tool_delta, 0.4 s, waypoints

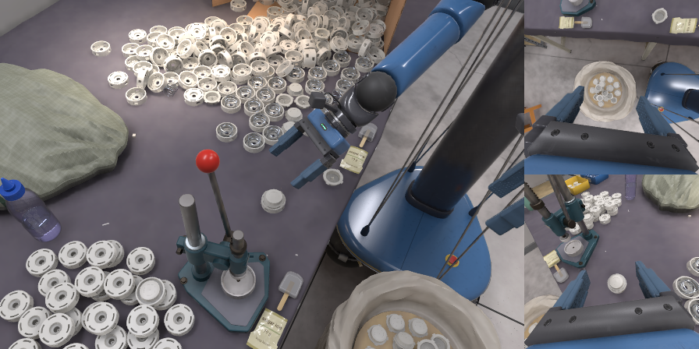R 82 623 471, -71 60 -36, -45 0 89, 82. L 415 519 324, -37 93 -8, 48 26 84, 94. Camera 755, 4 81 58, 100 -5 0

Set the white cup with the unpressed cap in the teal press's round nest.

R489500509500500500500 L496504513
